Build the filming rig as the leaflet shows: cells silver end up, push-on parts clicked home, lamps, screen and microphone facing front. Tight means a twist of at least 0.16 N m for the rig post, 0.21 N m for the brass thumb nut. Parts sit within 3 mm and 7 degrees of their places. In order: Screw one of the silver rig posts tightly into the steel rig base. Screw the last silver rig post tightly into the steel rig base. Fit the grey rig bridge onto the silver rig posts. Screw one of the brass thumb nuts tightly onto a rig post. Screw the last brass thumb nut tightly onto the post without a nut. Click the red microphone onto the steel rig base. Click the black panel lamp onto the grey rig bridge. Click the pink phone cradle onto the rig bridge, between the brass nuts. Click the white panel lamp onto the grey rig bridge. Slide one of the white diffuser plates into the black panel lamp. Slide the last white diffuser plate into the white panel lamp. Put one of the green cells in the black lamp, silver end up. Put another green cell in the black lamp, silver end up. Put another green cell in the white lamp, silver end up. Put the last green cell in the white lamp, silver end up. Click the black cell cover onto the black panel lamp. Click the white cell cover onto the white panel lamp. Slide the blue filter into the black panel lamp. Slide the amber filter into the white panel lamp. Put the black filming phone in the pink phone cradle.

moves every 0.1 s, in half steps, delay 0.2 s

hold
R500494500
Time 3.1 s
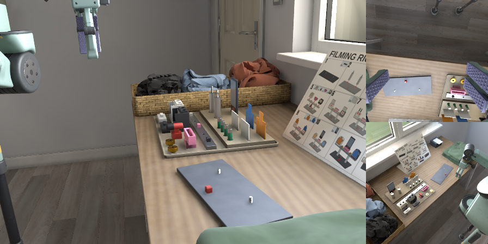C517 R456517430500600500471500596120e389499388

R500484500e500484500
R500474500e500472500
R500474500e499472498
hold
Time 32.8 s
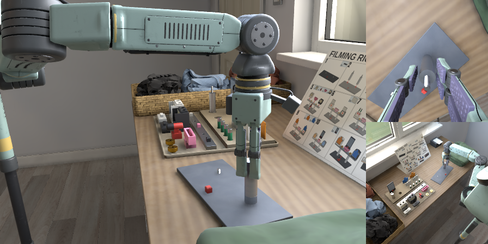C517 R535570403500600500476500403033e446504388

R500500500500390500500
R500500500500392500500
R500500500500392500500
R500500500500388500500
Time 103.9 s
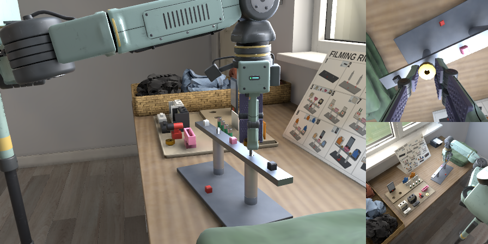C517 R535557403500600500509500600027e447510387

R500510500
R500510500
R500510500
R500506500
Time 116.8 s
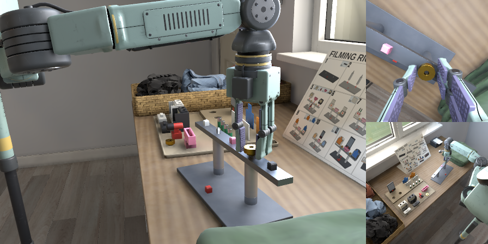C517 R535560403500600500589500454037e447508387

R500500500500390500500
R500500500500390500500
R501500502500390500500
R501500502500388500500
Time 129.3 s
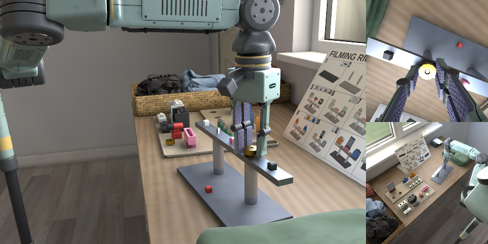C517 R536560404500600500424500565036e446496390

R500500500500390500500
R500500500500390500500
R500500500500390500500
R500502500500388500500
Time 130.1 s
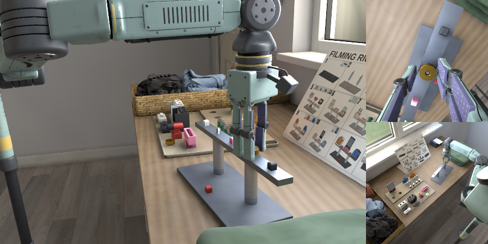C517 R535560404500600500447500415037e446503388

R500500500500388500500
R500500500500388500500
R500500500500390500500
R500500500500390500500
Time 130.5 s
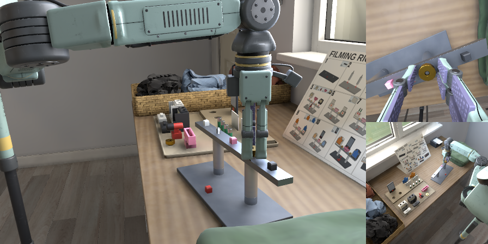C517 R536560404500600500527500404037e447506388

R500500500500390500500
R500500500500390500500
R500500500500392500500
R500500500500390500500
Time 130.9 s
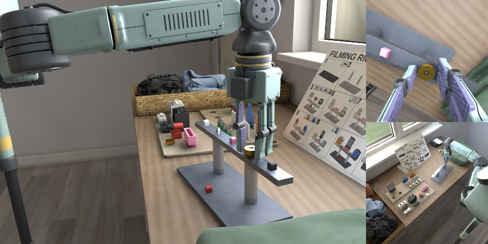C517 R535560403500600500584500446037e447508387

R500500500500388500500
R500500500500388500500
R500500500500390500500
R500500500500388500500
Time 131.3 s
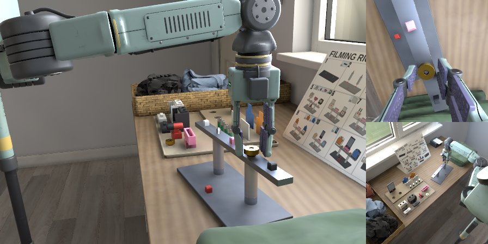C517 R535560403500600500597500524037e447510387

R500500500500390500500
R500500500500390500500
R500500500500396500500
R500500500500434500500
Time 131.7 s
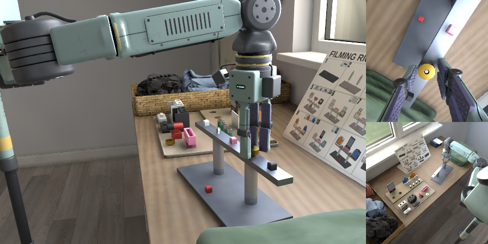C517 R535560403500600500548500588037e447511387

hold
hold
R500502500500500500500
hold
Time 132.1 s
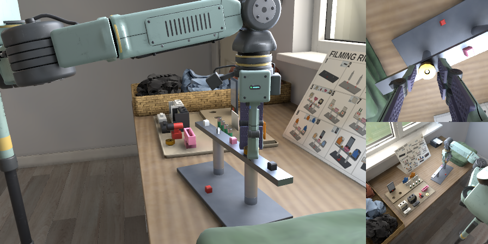C517 R535560403500600500511500599037e448512387

R500500500500502500480
R500500500500518500500
R500500500500536500500
R500500500500566500500e503504501
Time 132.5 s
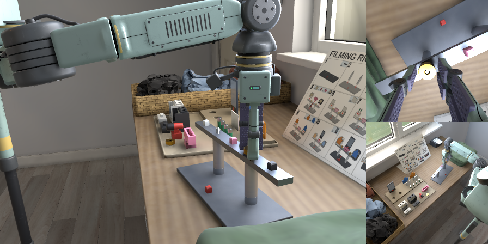C517 R535560403500600500512500599036e448512387

R501500502500590500500
R501500502500602500500
R501500502500604500500
R501498502500604500500
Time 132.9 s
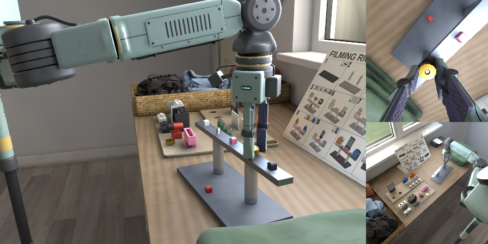C517 R535561403499600500561500579028e447512387

R501498502500602500500
R502498503499604498500
R502498503499604498500
R504498502501604497500
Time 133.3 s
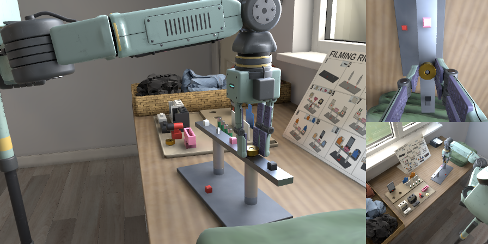C517 R535561403499600500600501504027e447510387

R504498502502604499500
R504498502502602499500
R504498502499606498500
R504498502499606498500
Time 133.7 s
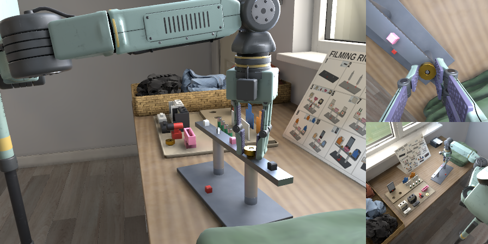C517 R535561403499600501575501434027e447508387

R504498499499606498500
R504498499499602498500
R504498499499602498500
R504498499499602498500
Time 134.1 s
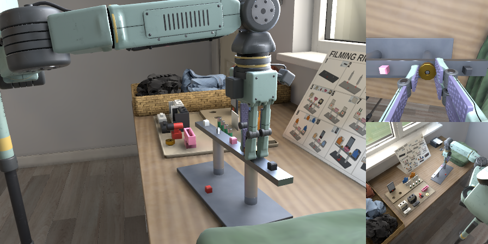C517 R535561404499600500516500401027e447505388

R504498499499604498500
R503498501499604498500e498492501
R502498499499606498500
R502498499502606499500
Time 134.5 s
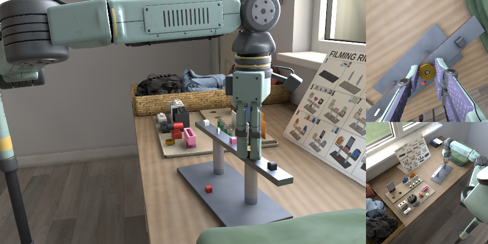C517 R535561404499600500444500417027e446503388

R498500501500474500500
hold
hold
hold
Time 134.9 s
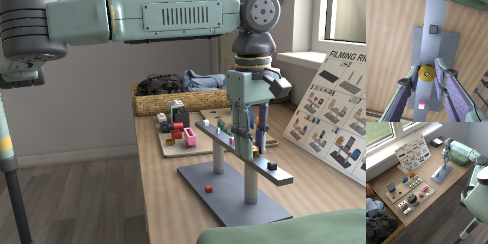C517 R535561403500600499428500431026e446503388

hold
R498500504501520502500
R498500504501542502500
R498500504501552502500
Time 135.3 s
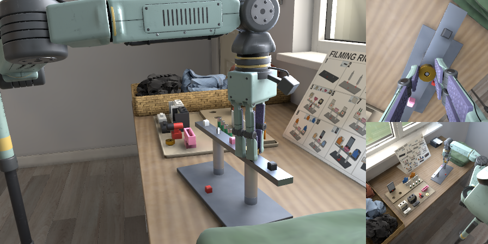C517 R535561403500600499428500430026e446503388

R498500504501554502500
R498500504501556502500
R499500506500556500500
R499500506500556500500
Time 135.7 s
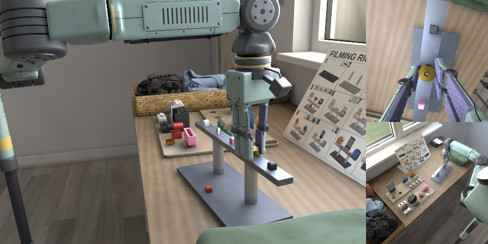C517 R535561403500600499406500466026e446501388

R501500504501554502500
R501500504501536502500
R501500504500516500500
hold
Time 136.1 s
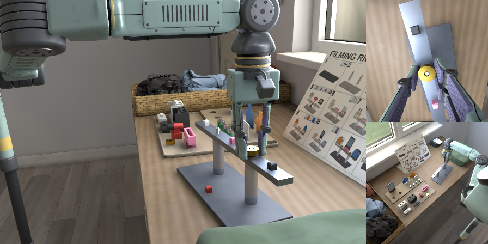C517 R535561403499600499400499496028e446500389

R500498500
R500498500502502499514
hold
hold
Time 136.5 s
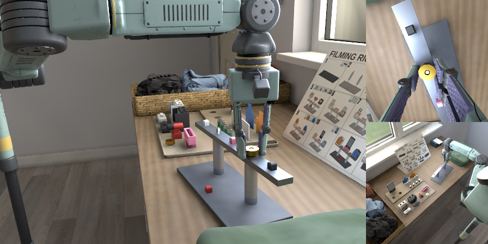C517 R535561404500600499400500500027e446499389

hold
hold
hold
R500498500
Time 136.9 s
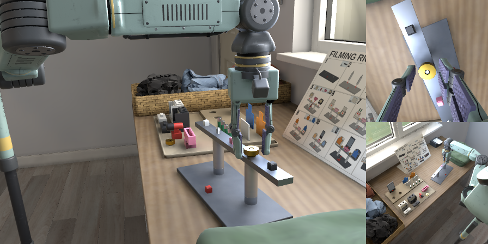C517 R535561404500600500400500501041e446499389

R500478500
R498456504500496500500
R486450529498480501500
R472462558498462501500
R459478586501444502500
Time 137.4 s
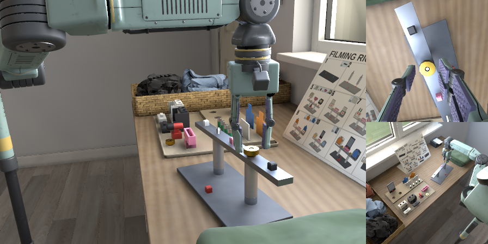C517 R535555404500600499400500498041e445496390

R449490600501432502500
R444498610501426502500
R443500609501428502500e499510496
R443502611501426502500e507512500
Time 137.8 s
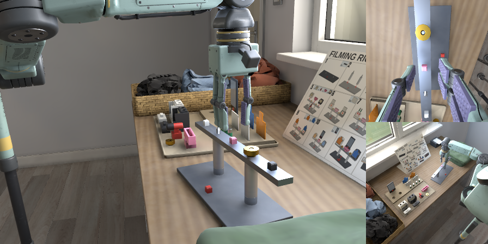C517 R524550427500600499413499450041e442493389

R446502609501426502500
R444502613502424503500
R444504610502426503500
R446510609501428502500
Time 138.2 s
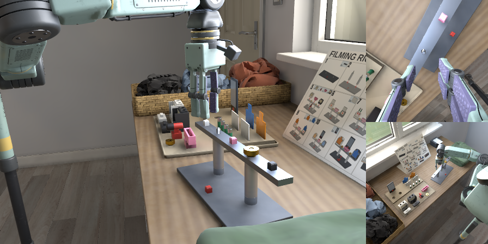C517 R513551447500600499447499415041e445494390

R448518608501428502500
R447534604502430503500
R451552599502434503500
R452568593503438501500
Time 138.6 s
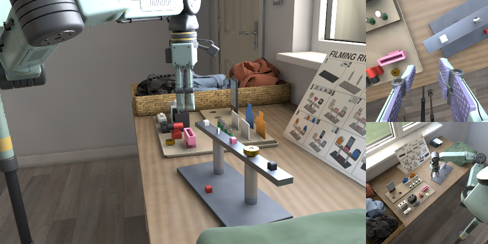C517 R502553471500600498498498400041e455497396

R458574587503442501500
R464576571503452501500
R471580556501464502500
R483576531500480500500e530544523
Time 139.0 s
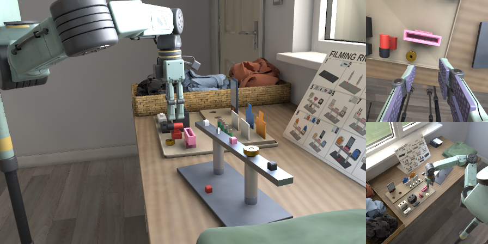C517 R491570492499600499546499411041e467504405

R495564511502492499500
R500536500
hold
R500500500
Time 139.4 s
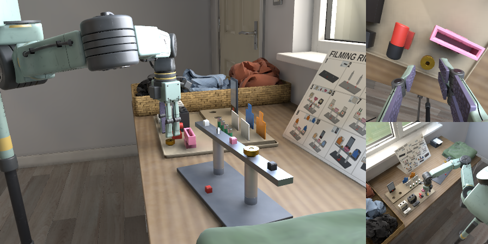C517 R489583496499600499554500416041e471512408

hold
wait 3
R502502499
hold
hold
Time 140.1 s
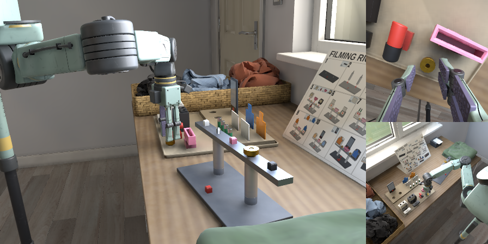C517 R489583496500600500554500416041e471512408

hold
R501508502
R502518503500502500500
R501522502
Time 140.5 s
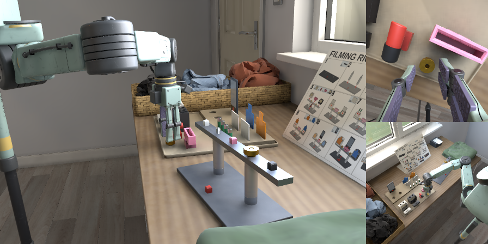C517 R489585496499600500554500416041e471512408

R500520500
R500514500
hold
hold
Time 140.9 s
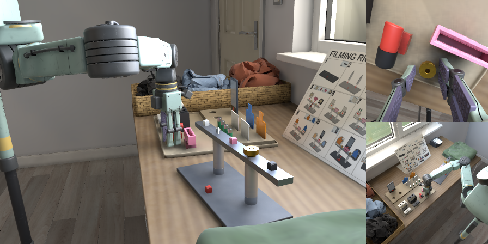C517 R489588496499600500553500415041e472514408

hold
R499500498500500500477
hold
R500500500
hold
